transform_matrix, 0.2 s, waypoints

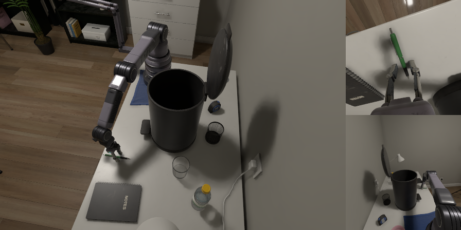R 600 -80 19, 0 18 -98, -100 1 0, 29. Camera 996 218 937, -60 -6 -79, -15 99 4
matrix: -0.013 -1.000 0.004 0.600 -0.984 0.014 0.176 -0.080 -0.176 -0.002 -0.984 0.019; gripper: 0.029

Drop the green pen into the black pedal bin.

matrix: -0.013 -1.000 0.004 0.600 -0.984 0.013 0.176 -0.080 -0.176 -0.002 -0.984 0.019; gripper: 0.007
